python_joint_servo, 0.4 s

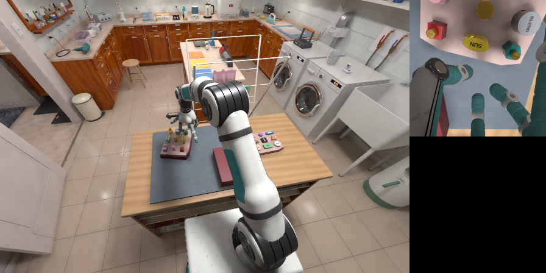R joints -13 42 80 0 58 68, 671 147 160, -1 0 -100, 58 -81 0, 31, tips 0 -23 146, 109 -35 133, 15 20 147, -13 19 147, -111 -36 131. Torso joints 756. Base. Camera 20 173 839, 64 -13 -76, -19 -98 0
arm.servo_j([-0.234, 0.738, 1.402, 0.004, 1.006, 1.180])
arm.gripper.move(0.031)
arm.move_thumb(0.000, -0.023, 0.146)
arm.move_index(0.109, -0.035, 0.133)
arm.move_middle(0.015, 0.020, 0.147)
arm.move_ring(-0.013, 0.019, 0.147)
arm.move_little(-0.111, -0.036, 0.131)
torso.move(0.756)
base.move(0.000, 0.000, 0.000)

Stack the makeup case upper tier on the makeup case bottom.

arm.servo_j([-0.350, 0.826, 1.249, 0.005, 1.066, 1.151])
arm.move_index(0.112, -0.036, 0.130)
arm.move_middle(0.014, 0.019, 0.146)
arm.move_little(-0.114, -0.037, 0.128)
